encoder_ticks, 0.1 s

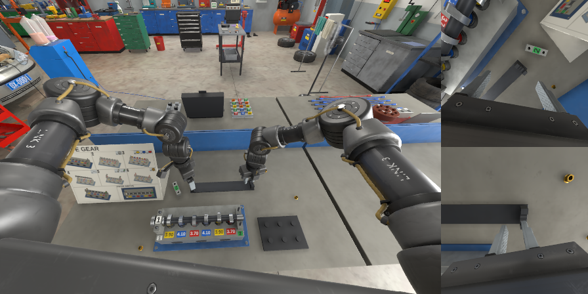R joints 88 6 -128 87 -52 0 -30, 508 -97 68, 0 0 -100, 37 -93 0, 30. L joints 92 27 -112 117 -70 -8 127, 438 187 160, 0 0 -100, 78 62 0, 96. Torso joints 909. Base. Camera 131 6 736, 66 7 -75, 11 -99 0
3052,2113,596,3034,1456,2051,1706,30,3095,2355,771,3379,1252,1958,3492,96,909,0,0,2048

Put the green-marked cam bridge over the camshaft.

3054,2111,597,3041,1453,2046,1713,30,3096,2359,771,3390,1252,1953,3498,96,909,7,0,2025
